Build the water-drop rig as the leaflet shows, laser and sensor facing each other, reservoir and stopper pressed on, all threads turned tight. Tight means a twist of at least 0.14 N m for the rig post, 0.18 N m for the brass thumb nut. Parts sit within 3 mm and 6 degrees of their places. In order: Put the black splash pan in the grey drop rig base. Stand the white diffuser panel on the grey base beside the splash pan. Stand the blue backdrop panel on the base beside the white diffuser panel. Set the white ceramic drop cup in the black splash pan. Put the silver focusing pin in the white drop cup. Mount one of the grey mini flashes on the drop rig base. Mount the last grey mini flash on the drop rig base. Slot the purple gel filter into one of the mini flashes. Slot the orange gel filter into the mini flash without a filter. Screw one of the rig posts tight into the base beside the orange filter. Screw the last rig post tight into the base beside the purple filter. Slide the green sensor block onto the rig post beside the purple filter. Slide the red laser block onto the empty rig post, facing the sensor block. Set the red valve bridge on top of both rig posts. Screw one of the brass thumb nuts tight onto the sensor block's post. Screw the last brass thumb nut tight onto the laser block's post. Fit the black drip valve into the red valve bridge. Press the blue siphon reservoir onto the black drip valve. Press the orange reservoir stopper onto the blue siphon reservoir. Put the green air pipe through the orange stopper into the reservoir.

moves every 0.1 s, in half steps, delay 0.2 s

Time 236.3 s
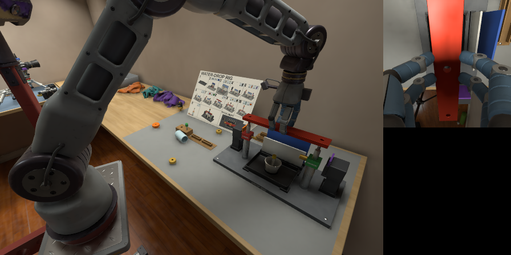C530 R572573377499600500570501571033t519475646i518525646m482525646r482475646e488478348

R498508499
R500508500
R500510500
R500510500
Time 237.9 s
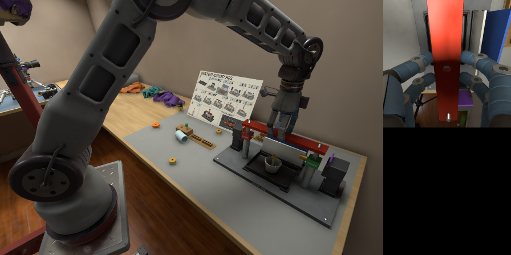C530 R572578377499600500570501571038t519473646i518527646m482527646r482473646e489479349

Rt500493500i500507500m500507500r500494500
Rt500493500i500507500m500507500r500493500
Rt500496500r500495500
R500494500
R500470500t500500501i500500501
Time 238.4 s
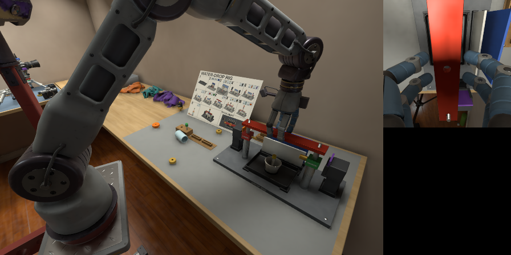C530 R572578377499600500570501571052t519466646i518534646m482533646r482467646e489479349

R495444502500498500500t500501501i500499501m500499501r500501501
R479428516500488500500t500504501i500496501m500496501r500504501
R456432534500476500500t500507499i500490499m500489499r500511499
R429470556500462500500t500501500i500499500m500499500r500501500
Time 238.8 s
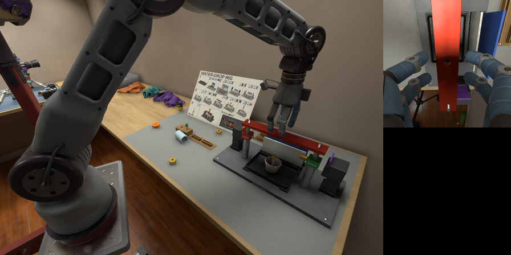C530 R570569378499600500568501573050t519467647i518533647m482533647r482467647e486476348

R409512571500452500500t500503499i500497499m500497499r500503499
R398538574500446500500t500499500i500502500m500502500r500497500
R394542570500446500500m500501500
R393546563500444500500
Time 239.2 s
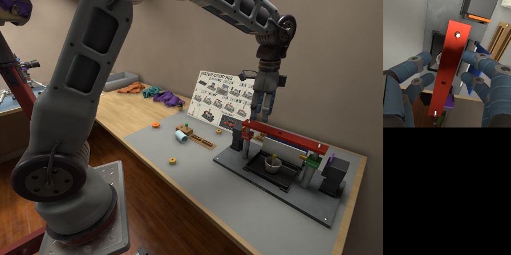C530 R553568391500600500541500591042t519471646i518529646m482529646r482472646e474469352

R389546556502442501500
R385546546502440501500
R383548538500440500500
R379550527500438500500
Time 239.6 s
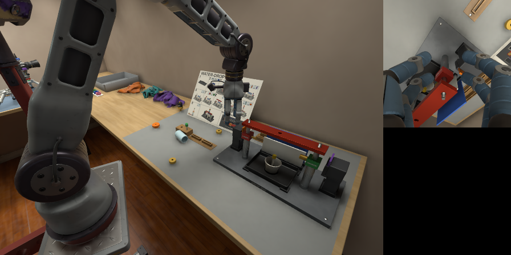C530 R529578403500600500500500600043t519470646i518530646m482530646r482470646e464465356

R377550517500436500500
R378550506500434500500
R379552495499434502500
R381554483499434502500
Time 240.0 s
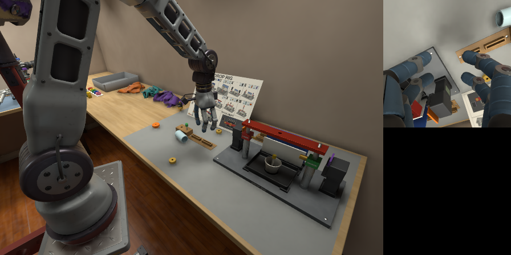C530 R504588407501600500455501589043t519470646i518530646m482530646r482470646e454461357

R387558475500434500500
R403574474502442501500
R426586478502456501500
R460582487499476502500
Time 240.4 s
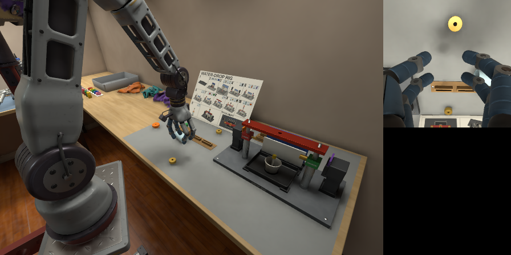C530 R480601403501600500419500559043t519470646i518530646m482530646r482470646e447460359

R485564495
R500538500
R500514500
R502502501
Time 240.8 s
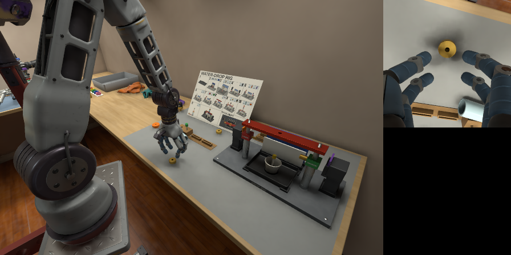C530 R475615401500600500413500550043t519470646i518530646m482530646r482470646e452465369

hold
hold
hold
R501514498
R501526498
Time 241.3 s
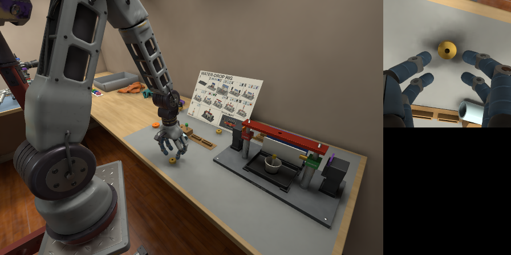C530 R475615401500600500414500550043t519470646i518530646m482530646r482470646e453466369

R499532497
R498528499t500501500i500499500m500499500r500501500
R500520500t500504500i500495500m500495500r500504500
R500512500t500508500i500492500m500492500r500508500
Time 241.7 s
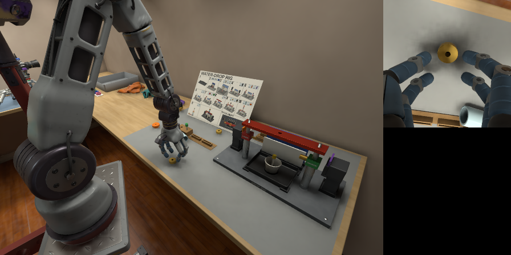C530 R475620401500600500414500550043t519470646i518530646m482530646r482470646e456469373

Rt500510500i500489500m500489500r500511500
Rt500511500i500489500m500489500r500511500
Rt500499500i500499500m500499500r500501500
Rt500505497i500490496m500493497r500506497
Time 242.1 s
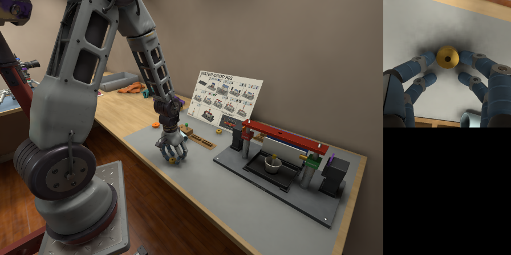C530 R475622401500600500414500550028t519478646i518523647m482521646r482478646e457470375

Rt500512495i500481492m500486494r500514494
Rt500517493i500477490m500481491r500519491
Rt500516494m500486494r500514494
Rt500519493i500476490m500490496r500510496
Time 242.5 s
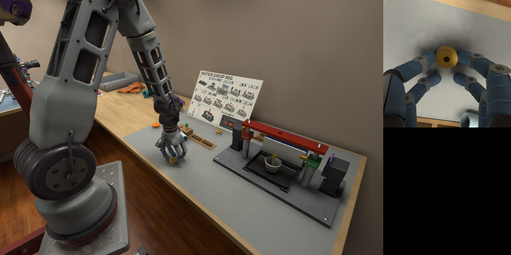C530 R475622401500600500414500550026t519479646i518521646m482511643r482489643e457470375

hold
hold
R500470500i500475491r500508497
R503438499500498500500
R513408496
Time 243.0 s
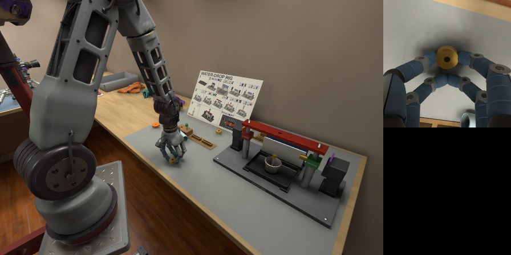C530 R475620401500600500414500550025t519480646i518521646m482506641r482494641e456469373

R531396491500496500500
R564402480500492500500t500517494i500474489
R593424471500488500500
R611442466498486499500
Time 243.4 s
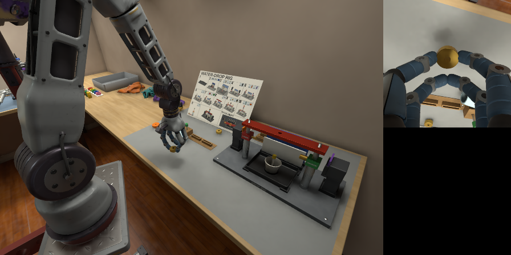C530 R482600399500600500412500547025t519480646i518521647m482506641r482494641e448459357

R615446466498486499500
R615450466498484499500
R616450464498484499500
R616450464499486497500
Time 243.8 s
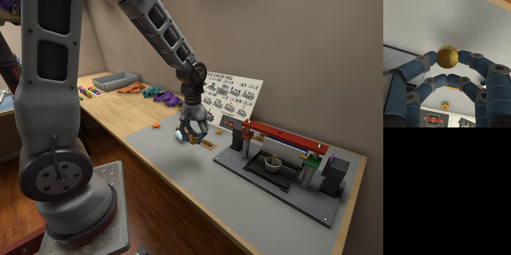C530 R506589391499600500407499538025t519480646i518521646m482506641r482494641e453459350

R616448464501486498500
R615448466500486500500
R615450466498486499500
R614450465498484499500
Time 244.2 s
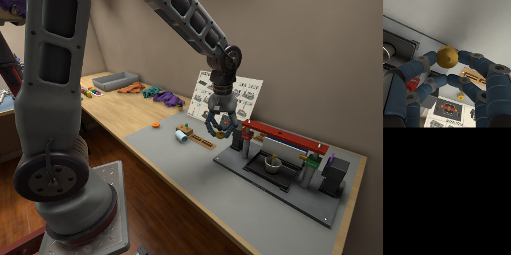C530 R530578384499600501404499528025t519480646i518521646m482506641r482494641e461461347

R614448465499484497500
R615448466499486497500
R615450466498486499500
R615450466500486500500
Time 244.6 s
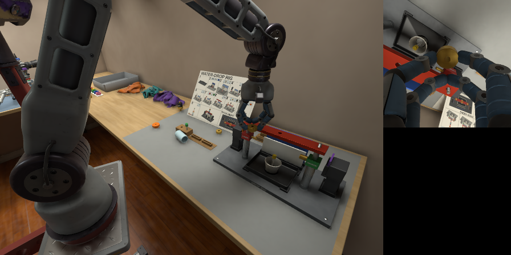C530 R554567377500600500401500517025t519480646i518521646m482506641r482494641e473467345

R615450466501486498500
R615452466501484498500
R611466466498484499500
R589514473498488499500
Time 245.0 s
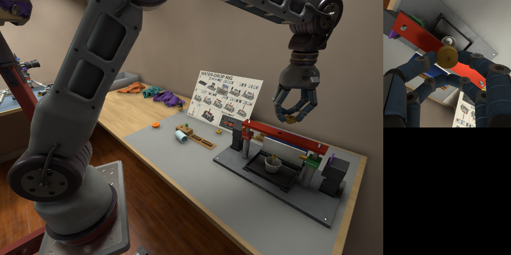C530 R579557370500600501400499506025t519480646i518521646m482506641r482494641e489477344

R560564483
R530578495501498498500
R510562498
R500534500
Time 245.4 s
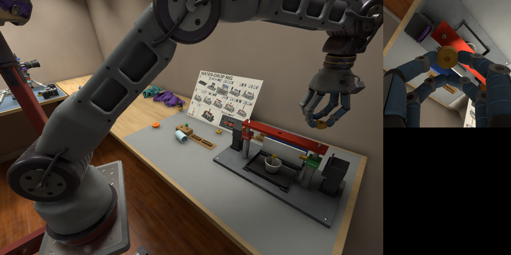C530 R593566366499600500400499500025t519480646i518521646m482506641r482494641e501490344

R500516500
hold
hold
hold
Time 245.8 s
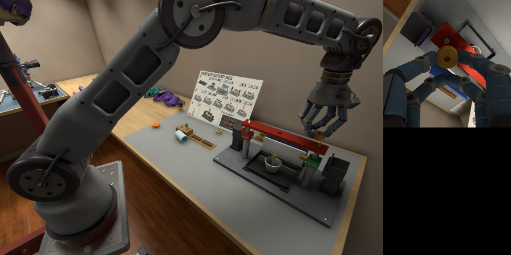C530 R593570365500600500400500500025t519480646i518521646m482506641r482494641e502490344

hold
R500500496
R500500491
R499500488
R499502488
R499502488
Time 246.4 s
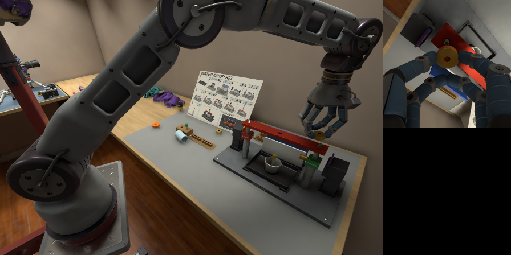C530 R593570364500600500400500500025t519480646i518521646m482506641r482494641e502490343

R501502489499500502500
R501502489
R502506492
R500508496
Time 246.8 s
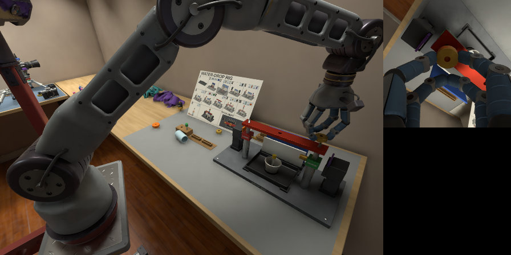C530 R593571362499600500400499500025t519480646i518521646m482506641r482494641e502490342

R500510500
R500512500
R500512500
R500508500
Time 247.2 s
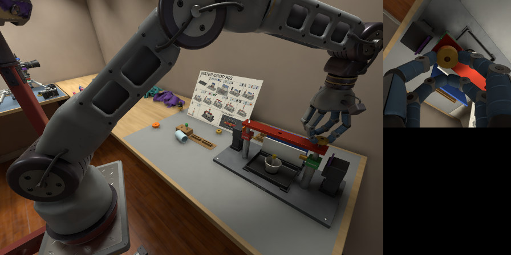C530 R593573361499600500400499500025t519480646i518521646m482506641r482494641e502490342

hold
hold
R507502499500546500500t500520491i500471487m500488494r500512494
R513500496501592498500t500522490i500468485m500486492r500514492
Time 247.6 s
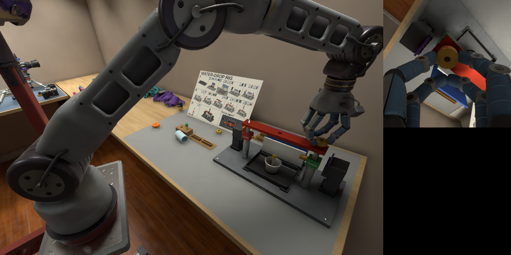C530 R593574361499600500400499500025t519480646i518521646m482506641r482494641e502490342

R515500492501614498500i500467485m500485492r500515492
R514500489502616501500t500522490
R512500486502616501500
R508500484502616501500
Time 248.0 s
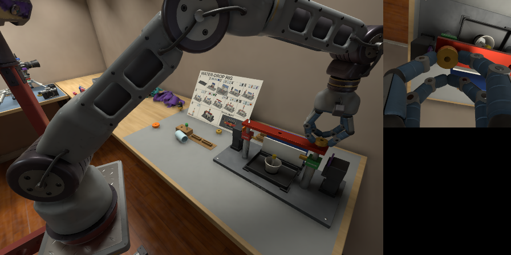C530 R596574360500600500426500567025t519480646i518521646m482505641r482495641e504493342

R504500482500616500500
R502500483500616500500
R497500483500616500500
R494500481502616501500
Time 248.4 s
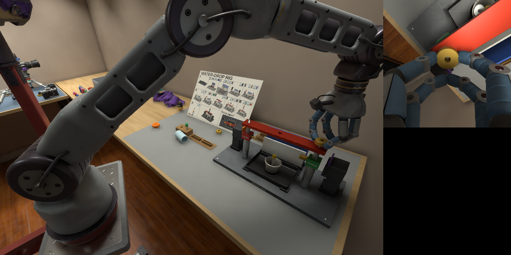C530 R597574356500600500501500600025t519481646i518521646m482505641r482495641e505493340

R490500484502616501500
R487500487500616500500
R485500490500616500500
R484500492502616501500
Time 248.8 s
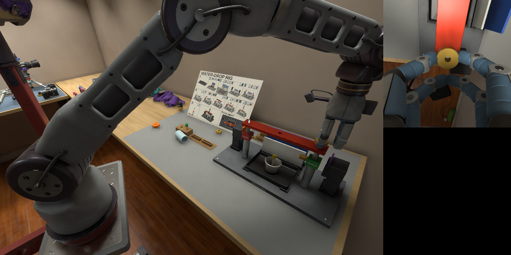C530 R595574353500600500575500566025t519481646i518522647m482505641r482495641e503491339

R482500496502616501500
R482500500502616501500
R482500504500616500500
R483500507500616500500
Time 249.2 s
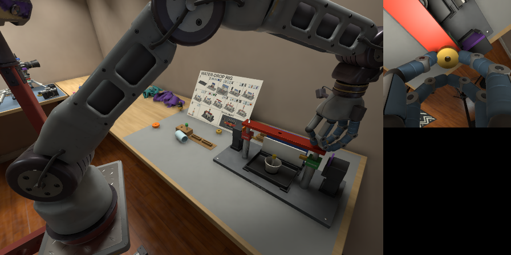C530 R592574352500600500599500488025t519481646i518521647m482505641r482495641e501487338

R486500511502616501500
R487500513502616501500
R492500516502616501500
R494500517502616501500
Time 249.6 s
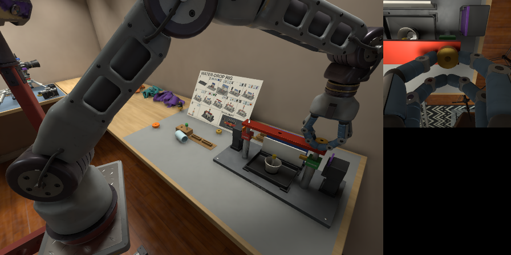C530 R589574354500600500558500418025t519481646i518521647m482505641r482495641e498485339

R498500517502616501500
R502500519502616501500
R505500516502618501500
R508500515502618501500t500517493i500474489m500489494r500511494
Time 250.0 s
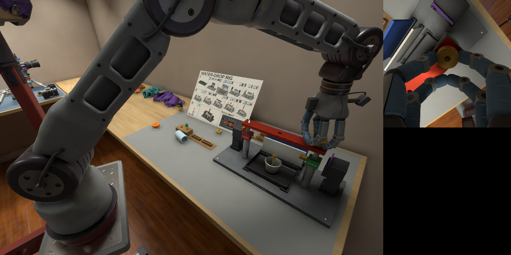C530 R588574358500600500478500403025t519481646i518521646m482505641r482495641e498485340

R512500513502616501500t500506498i500491497m500496498r500504498
R513500509502608501500t500499500i500501500m500501500r500499500
R511500505500570500500
R504500502500528500500i500501500
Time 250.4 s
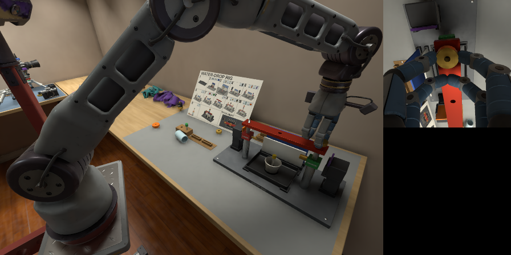C530 R591574361500600500413500450027t519479646i518522647m482506641r482494641e500488342

Rt500500499m500501500r500499500
Rt500498500i500502500m500502500r500498500
Rt500493500i500506500m500511502r500489502
Rt500490500i500508500m500517504r500483504
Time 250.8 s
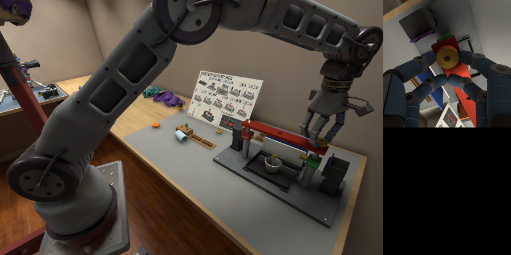C530 R591574361500600500408500461030t519477646i518524647m482508641r482492641e501488342

R500500500500496500500t500493500i500505500m500517504r500483504
R495500497500460500500t500498500i500501500m500512503r500488503
R489500495498412499500t500502501m500507502r500493502
R486500488498384499500m500504501
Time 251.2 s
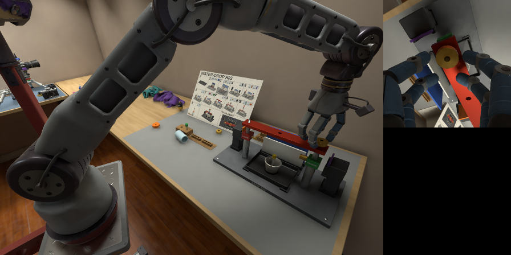C530 R591574361500600500413500452045t519469646i518530647m482525646r482475646e500488342

R487500485498378499500
R493500483500378500500r500499500
R496500482500378500500m500501500
R501500480498376499500
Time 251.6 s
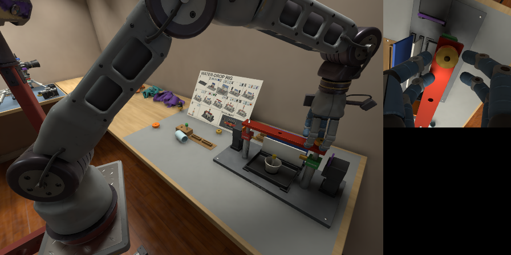C530 R588574358500600500479500402042t519471647i518529647m482528647r482472647e498485340

R504498482498376499500
R508500484498376499500
R510500485500378500500
R513500488500378500500
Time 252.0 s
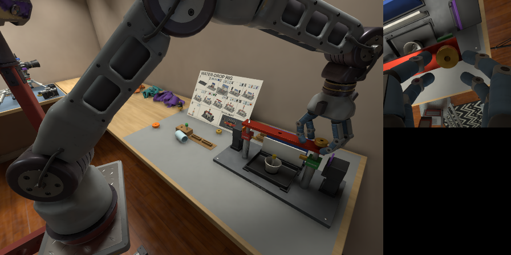C530 R589574354500600500563500423042t519471647i518529647m482529647r482471647e499485339

R518500491498376499500
R518502496498376499500
R518502500498376499500
R518500504498376499500
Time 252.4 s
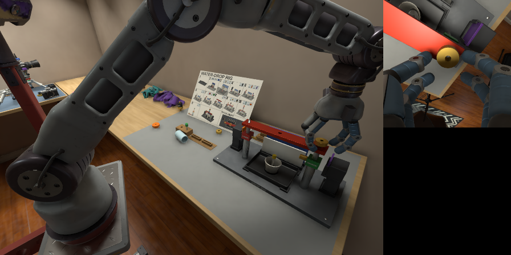C530 R592574352500600500600500501042t519471647i518529647m482529647r482471647e501488338

R518500509498376499500
R514500512500378500500
R511500514500378500500
R508500515498378499500
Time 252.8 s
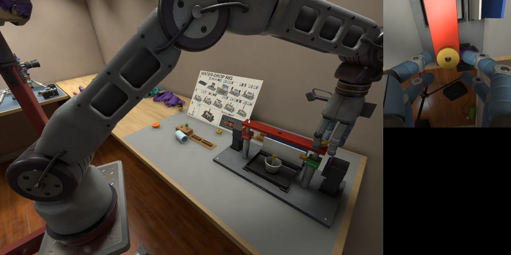C530 R596574354500600500562500578042t519471647i518529647m482529647r482471647e504491339

R506500519498376499500
R502498519498376499500
R497500519498376499500
R492500516498378499500
